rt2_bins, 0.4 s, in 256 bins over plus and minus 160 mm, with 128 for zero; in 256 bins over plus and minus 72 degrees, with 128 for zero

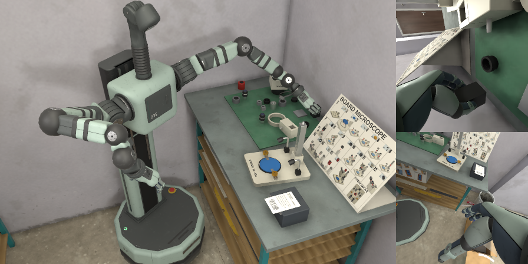R 379 -305 254, -48 5 -88, 71 60 -36, 81, tips 13 -10 103, 18 89 104, 3 90 105, -11 90 102. L 530 649 85, 41 58 -70, -82 58 1, 29, tips 14 -18 104, 18 -60 105, 3 -59 105, -10 -59 102. Base. Camera 1128 -821 1209, -53 56 -64, 74 67 -4

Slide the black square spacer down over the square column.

0 128 128 128 128 128 128 0 128 128 128 128 128 128 128 128 128 128 128 128 135 100 202 126 127 125 211 128 128 128 128 128 128 128 128 128 128 128 128 128 128 128
